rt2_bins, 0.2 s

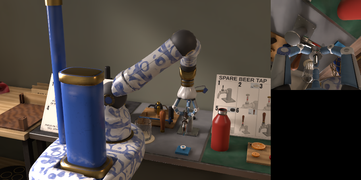R 412 -214 125, 0 -1 -100, -100 -5 0, 28, tips 0 -23 131, 19 11 132, -19 11 132. Base. Camera -1066 -548 786, 87 35 -34, 37 -93 -1

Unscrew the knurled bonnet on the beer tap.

0 128 128 129 129 129 124 230 128 126 129 133 131 131 123 130 131 128 128 128
